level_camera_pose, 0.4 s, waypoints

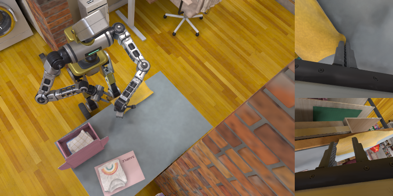R -157 1523 692, 72 69 -7, 28 -20 94, 37. L -57 1532 583, 1 100 7, -14 7 -99, 2. Base. Camera 1546, 8 90 42, 100 -8 0
R461881423572569493528480594037 L486883396501600507486507401002 B500500500

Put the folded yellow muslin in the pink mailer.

R462882422573568498557441557046 L486883395501600507486507401000
